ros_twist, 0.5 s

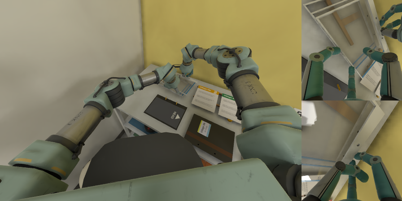R 709 -374 834, 24 -25 -94, 63 -69 35, 21, tips 0 28 101, 12 8 146, -11 8 145. L 595 -252 846, 39 -43 -81, 55 -60 58, 64, tips 0 40 146, 35 -20 147, -34 -20 147. Base. Head -8 51. Camera 104 -13 1337, 62 -9 -78, -14 -99 0

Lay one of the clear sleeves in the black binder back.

right_twist: {linear: {x: -0.093, y: -0.012, z: 0.014}, angular: {x: 0.00, y: 0.00, z: -0.15}}
right_gripper: {position: 0.008}
right_thumb: {thumb_x: 0.000, thumb_y: 0.000, thumb_z: 0.000}
right_index: {index_x: 0.001, index_y: 0.003, index_z: 0.001}
right_middle: {middle_x: 0.000, middle_y: 0.000, middle_z: 0.000}
left_twist: {linear: {x: -0.070, y: 0.004, z: 0.015}, angular: {x: 0.00, y: 0.01, z: -0.14}}
left_gripper: {position: 0.062}
left_thumb: {thumb_x: 0.000, thumb_y: 0.000, thumb_z: 0.000}
left_index: {index_x: -0.001, index_y: 0.000, index_z: -0.002}
left_middle: {middle_x: -0.001, middle_y: 0.001, middle_z: -0.002}
cmd_vel: {linear: {x: 0.000, y: 0.000}, angular: {z: 0.000}}
head: {pan: 0.00, tilt: 0.00}
